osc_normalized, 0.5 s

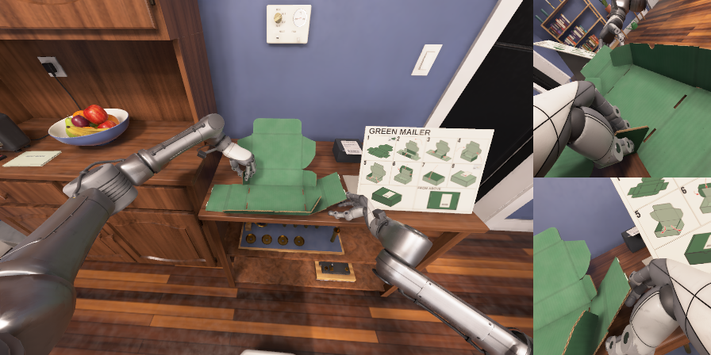R 602 -202 858, 41 76 -50, 88 -48 0, 54, tips 13 16 134, 25 86 136, 6 86 135, -12 86 132. L 729 130 859, 7 -11 -99, 20 98 -10, 0, tips 17 -40 133, 25 -53 135, 6 -54 135, -11 -53 131. Base. Camera 165 6 1365, 74 5 -67, 7 -100 0

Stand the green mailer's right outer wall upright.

[-0.017, 0.275, 0.192, -0.079, 0.037, 0.363, -0.04, 0.000, 0.000, 0.000, 0.000, 0.000, 0.000, 0.000, 0.000, 0.000, 0.000, 0.000, 0.000, 0.000, 0.000, 0.000, 0.000, 0.000, 0.000, 1.00, -0.006, 0.000, 0.000, 0.000, 0.000, 0.000, 0.000, 0.000, 0.000, 0.000, 0.000, 0.000, 0.000, 0.000, 0.000]
